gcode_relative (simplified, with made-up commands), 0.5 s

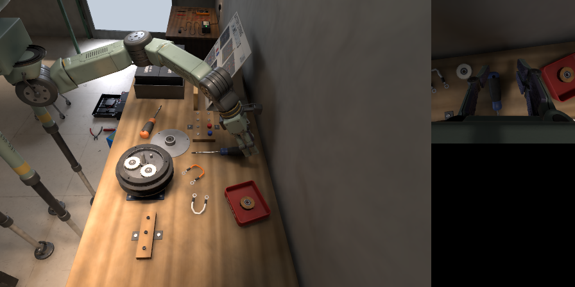R 896 -281 83, 50 -14 -85, -27 -96 0, 54. Camera 649 -766 636, 18 66 -73, 98 -19 7

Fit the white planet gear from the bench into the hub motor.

G91 G1 X28.7 Y89.8 Z-5.2 A0.3 B0.0 C10.2 S54.0
